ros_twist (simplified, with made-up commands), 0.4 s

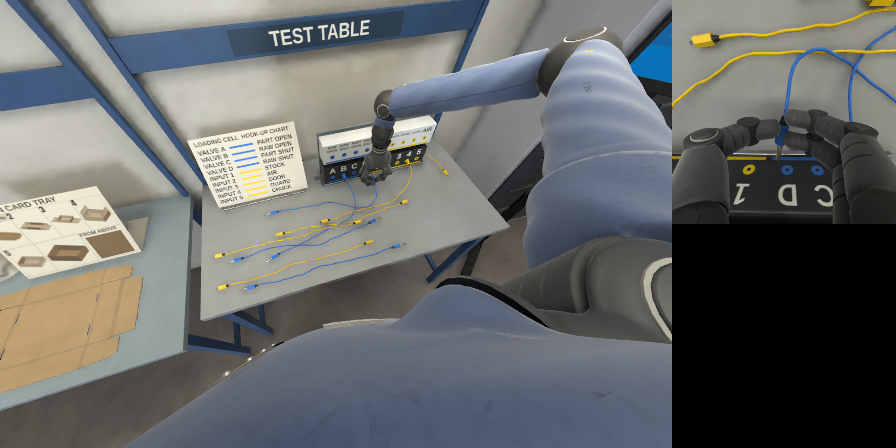R 759 -404 73, 1 -3 -100, 7 100 -2, 4, tips 0 -16 159, 15 10 160, -15 11 161. Base. Head -17 57. Camera 124 -28 840, 51 -15 -84, -29 -96 0

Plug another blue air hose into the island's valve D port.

twist: {linear: {x: 0.054, y: 0.010, z: -0.060}, angular: {x: 0.00, y: 0.00, z: 0.21}}
gripper: {position: 0.000}
thumb: {thumb_x: 0.000, thumb_y: 0.005, thumb_z: -0.004}
index: {index_x: 0.000, index_y: 0.000, index_z: 0.000}
middle: {middle_x: 0.000, middle_y: -0.006, middle_z: -0.002}
cmd_vel: {linear: {x: 0.000, y: 0.000}, angular: {z: 0.000}}
head: {pan: 0.00, tilt: 0.00}
